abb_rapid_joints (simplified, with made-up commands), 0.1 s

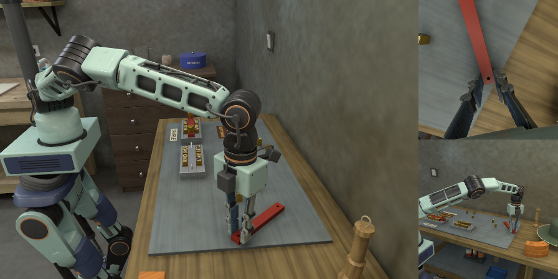R joints 57 64 44 54 -40 75 -61, 546 -413 38, 0 0 -100, 63 -77 0, 24. Torso joints 415. Base. Camera 460 -929 517, 5 90 -44, 100 -7 -3
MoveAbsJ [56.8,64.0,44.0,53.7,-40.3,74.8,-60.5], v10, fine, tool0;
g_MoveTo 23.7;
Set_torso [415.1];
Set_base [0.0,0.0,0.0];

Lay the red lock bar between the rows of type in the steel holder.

MoveAbsJ [56.9,63.7,44.1,54.0,-40.3,74.8,-60.6], v20, fine, tool0;
g_MoveTo 10.4;
Set_base [0.0,-0.1,0.0];
